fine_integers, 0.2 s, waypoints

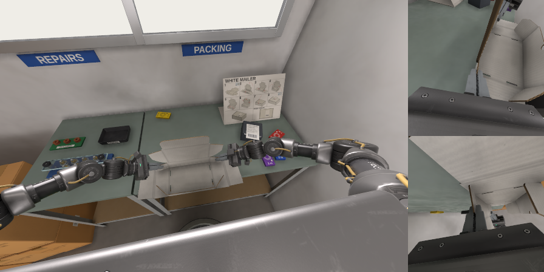R 464 -150 53, 23 80 -56, -97 21 -10, 2. L 471 155 60, 20 -79 -57, -98 -18 -10, 2. Base. Head -10 52. Camera 125 -13 714, 60 -11 -79, -18 -98 0
46444,-14965,5347,-14545,17027,6654,210,47091,15469,5981,18009,-15882,10315,217,0,0,0,-1762,9091

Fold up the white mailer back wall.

45171,-14129,5547,-9945,20107,5247,13,46360,14786,6181,22148,-11336,11039,0,0,0,-6,-1755,9091
